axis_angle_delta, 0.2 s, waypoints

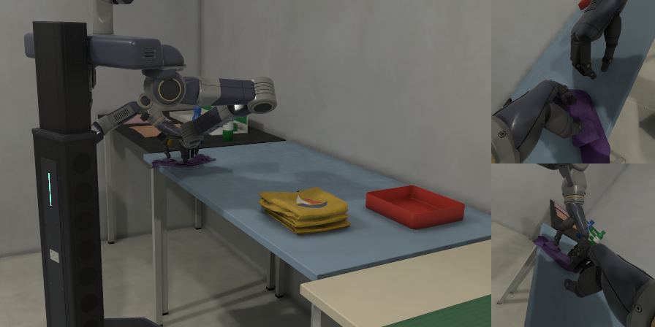R 419 52 48, 28 32 -91, 61 67 42, 20, tips 15 29 124, 21 64 125, 4 65 125, -13 65 122, -28 67 109. L 466 150 39, 4 -7 -100, -57 81 -8, 41, tips 15 -18 124, 21 -74 126, 4 -75 125, -13 -75 121, -28 -77 109. Base. Camera -1016 -1417 564, 75 61 -25, 64 -77 2

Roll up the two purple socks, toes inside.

right position: 0.0 0.0 0.0; gripper: 2.0; thumb: 0.0 0.0 0.0; index: 0.0 0.0 0.0; middle: 0.0 0.0 0.0; ring: 0.0 0.0 -0.1; little: 0.0 0.0 0.0
left position: -1.1 1.7 0.4; rotation: -0.44 -0.13 -0.89 1.1; thumb: 0.0 0.0 0.0; index: 0.1 0.0 0.0; middle: 0.0 0.0 0.0; ring: 0.0 0.0 0.0; little: 0.0 0.0 0.0
base: 0.0 0.0 0.0
